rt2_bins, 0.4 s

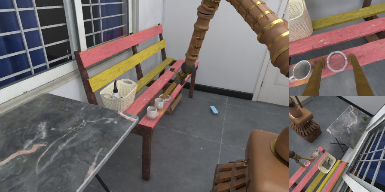R 741 -575 526, 49 -8 -87, -17 -99 0, 114. Camera 349 752 1249, 35 -82 -46, -92 -40 2

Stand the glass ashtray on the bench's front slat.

0 111 131 161 128 128 128 47
